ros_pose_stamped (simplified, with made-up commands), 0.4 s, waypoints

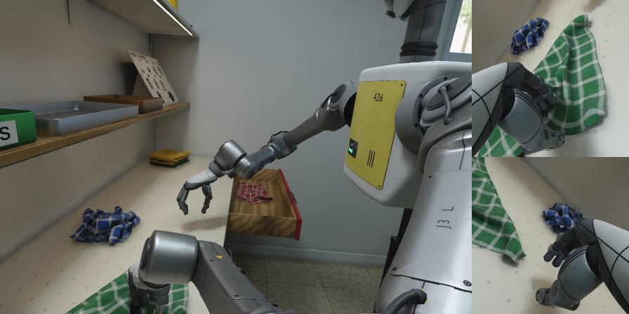R 560 -203 893, 5 1 -100, 97 22 5, 44, tips 14 21 134, 25 80 136, 6 81 135, -11 81 131. L 576 156 842, 3 -3 -100, -65 76 -4, 42, tips 14 -21 134, 25 -80 135, 6 -80 135, -11 -81 131. Base. Camera 402 613 1313, 3 -96 -26, -100 -5 7
right_pose: {position: {x: 0.5601, y: -0.2033, z: 0.8925}, orientation: {x: 0.623, y: 0.782, z: 0.019, w: 0.014}}
right_gripper: {position: 0.0439}
right_thumb: {thumb_x: 0.0136, thumb_y: 0.0205, thumb_z: 0.1344}
right_index: {index_x: 0.0252, index_y: 0.0805, index_z: 0.1355}
right_middle: {middle_x: 0.0065, middle_y: 0.0809, middle_z: 0.1352}
right_ring: {ring_x: -0.0113, ring_y: 0.0812, ring_z: 0.1314}
left_pose: {position: {x: 0.5757, y: 0.1561, z: 0.8416}, orientation: {x: -0.344, y: 0.939, z: -0.018, w: 0.007}}
left_gripper: {position: 0.0424}
left_thumb: {thumb_x: 0.0138, thumb_y: -0.0212, thumb_z: 0.1338}
left_index: {index_x: 0.0252, index_y: -0.0798, index_z: 0.1352}
left_middle: {middle_x: 0.0064, middle_y: -0.0799, middle_z: 0.1354}
left_ring: {ring_x: -0.0113, ring_y: -0.0805, ring_z: 0.1315}
base: {forward: 0.0000, left: 0.0000, turn_left: 0.000}

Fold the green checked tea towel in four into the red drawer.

right_pose: {position: {x: 0.5693, y: -0.1883, z: 0.8857}, orientation: {x: 0.603, y: 0.797, z: 0.018, w: 0.013}}
right_thumb: {thumb_x: 0.0134, thumb_y: 0.0206, thumb_z: 0.1344}
right_middle: {middle_x: 0.0065, middle_y: 0.0801, middle_z: 0.1351}
right_ring: {ring_x: -0.0113, ring_y: 0.0806, ring_z: 0.1316}
left_pose: {position: {x: 0.5701, y: 0.1557, z: 0.8540}, orientation: {x: -0.449, y: 0.893, z: -0.015, w: 0.009}}
left_gripper: {position: 0.0429}
left_thumb: {thumb_x: 0.0140, thumb_y: -0.0211, thumb_z: 0.1338}
left_index: {index_x: 0.0252, index_y: -0.0803, index_z: 0.1352}
left_middle: {middle_x: 0.0064, middle_y: -0.0805, middle_z: 0.1354}
left_ring: {ring_x: -0.0113, ring_y: -0.0810, ring_z: 0.1314}
base: {forward: 0.0002, left: 0.0001, turn_left: 0.000}
